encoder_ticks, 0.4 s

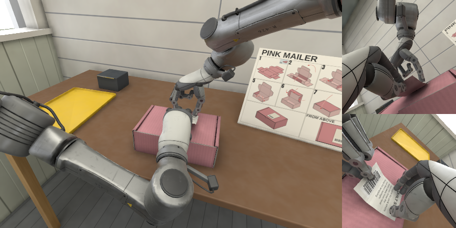R joints 77 46 -93 92 118 -38 -55, 626 -94 105, 3 0 -100, -11 99 0, 35, tips 14 25 134, 25 76 136, 7 76 135, -11 44 72. L joints 36 -3 -89 68 -58 -107 106, 544 -106 118, 85 26 -47, -45 -14 -88, 0, tips 17 -43 133, 19 -55 135, 7 -49 67, -11 -47 60. Torso joints 808. Base. Camera 122 -234 411, 79 31 -52, 38 -92 3
2924,2573,987,3094,3386,1621,1418,35,14,25,134,25,76,136,7,76,135,-11,44,72,2459,2016,1038,2824,1387,830,3260,0,17,-43,133,19,-55,135,7,-49,67,-11,-47,60,808,0,0,2048

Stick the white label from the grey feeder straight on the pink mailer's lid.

2903,2560,992,3075,3377,1624,1401,35,14,24,134,25,76,136,7,76,135,-11,44,72,2454,2022,1060,2858,1416,846,3236,0,18,-53,130,20,-45,132,7,-48,68,-11,-46,60,808,0,0,2048
